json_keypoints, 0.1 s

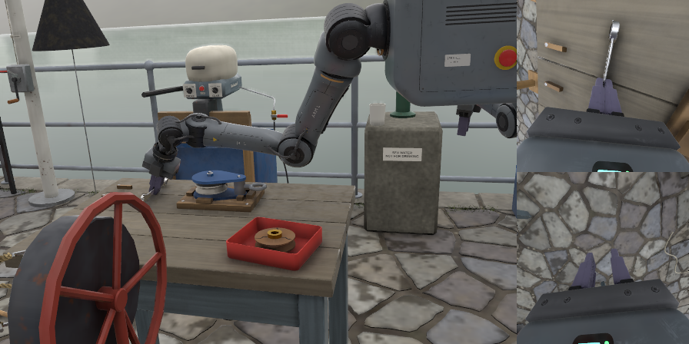R 635 -211 69, 21 2 -98, 88 -45 18, 30. L 235 801 22, 26 39 -89, -12 -90 -42, 4. Base. Camera -1148 354 507, 95 9 -30, 8 -100 -6
{"right": {"points": [610.7, -212.5, 186.7, 613.4, -199.3, 64.8, 657.4, -221.9, 73.8]}, "left": {"points": [204.4, 755.1, 128.1, 233.6, 790.7, 16.6, 236.4, 812.3, 26.8]}, "base": [0.0, 0.0, 0.000]}

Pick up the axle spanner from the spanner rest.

{"left": {"points": [204.4, 755.2, 126.6, 233.0, 785.4, 12.5, 237.1, 817.8, 27.9]}, "base": [-0.2, -0.1, 0.000]}
